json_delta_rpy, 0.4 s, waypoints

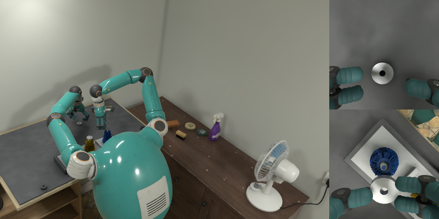R 334 -71 167, -12 -13 -98, -72 69 0, 22, tips 0 -21 130, 12 19 131, -12 18 130. L 609 -70 49, 10 -14 -98, -82 -58 0, 42, tips 0 30 129, 12 -29 130, -12 -29 130. Base. Camera -915 769 1323, 57 -61 -56, -67 -73 11

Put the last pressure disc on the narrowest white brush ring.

{"right": {"position": {"x": -12.7, "y": -13.0, "z": -3.9}, "rotation": {"roll": 0.4, "pitch": -0.2, "yaw": 0.0}, "grip": 0.06, "thumb": {"thumb_x": 0.0, "thumb_y": 4.0, "thumb_z": -2.0}, "index": {"index_x": 0.0, "index_y": -5.8, "index_z": -2.2}, "middle": {"middle_x": 0.0, "middle_y": -1.1, "middle_z": -0.2}}, "left": {"position": {"x": 0.2, "y": 1.8, "z": -28.2}, "thumb": {"thumb_x": 0.0, "thumb_y": -0.6, "thumb_z": -0.1}, "index": {"index_x": 0.0, "index_y": -0.5, "index_z": 0.2}, "middle": {"middle_x": 0.0, "middle_y": -0.3, "middle_z": 0.1}}, "base": {"forward": 0.0, "left": 0.3, "turn_left": 0.0}}
